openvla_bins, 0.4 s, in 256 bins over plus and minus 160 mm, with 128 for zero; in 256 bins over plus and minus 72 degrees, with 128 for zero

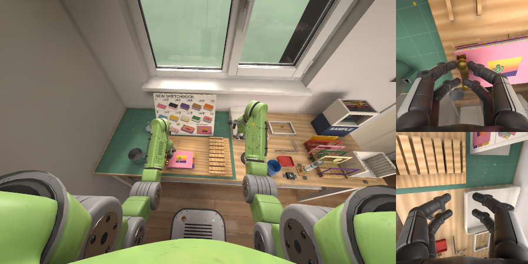R 237 -1 793, -3 35 94, 5 -94 35, 39, tips 19 -28 147, 18 28 147, -18 28 147, -18 -28 147. L -194 144 835, -3 68 73, 97 20 -14, 18, tips 19 17 147, 18 -17 147, -18 -9 144, -18 9 144. Base. Head 2 55. Camera 836, 0 -58 -82

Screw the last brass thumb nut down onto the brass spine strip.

128 128 128 128 128 128 80 128 128 128 128 128 128 128 128 128 128 128 128 127 128 128 128 132 133 45 128 133 129 128 121 129 128 126 128 128 130 128 128 128 128 128 128
